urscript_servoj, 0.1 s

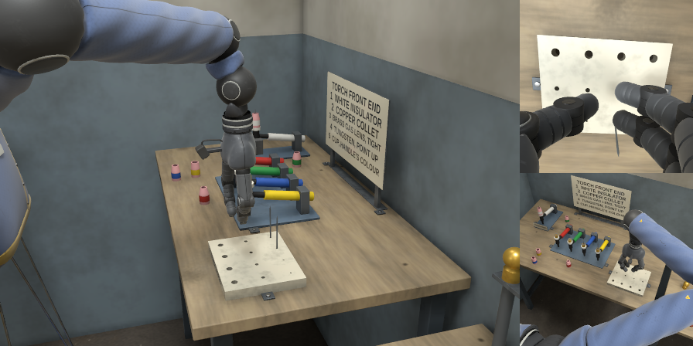R joints 134 50 -127 117 -76 24 62, 666 -334 143, 0 2 -100, 0 100 2, 14, tips 0 -19 176, 15 17 178, -15 18 178. Torso joints 538. Base. Camera 470 -1273 611, 23 90 -37, 97 -26 -2
servoj([2.3337, 0.8685, -2.2129, 2.0422, -1.3224, 0.4110, 1.0748])
rq_move(232)
set_thumb([0.000, -0.019, 0.176])
set_index([0.015, 0.017, 0.178])
set_middle([-0.015, 0.018, 0.178])
set_torso([0.538])
set_base([0.000, 0.000, 0.0000])

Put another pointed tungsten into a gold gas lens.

servoj([2.3351, 0.8696, -2.2124, 2.0444, -1.3227, 0.4104, 1.0758])
rq_move(231)
set_thumb([0.000, -0.019, 0.177])
set_index([0.015, 0.018, 0.178])
set_base([0.039, 0.011, 0.0017])
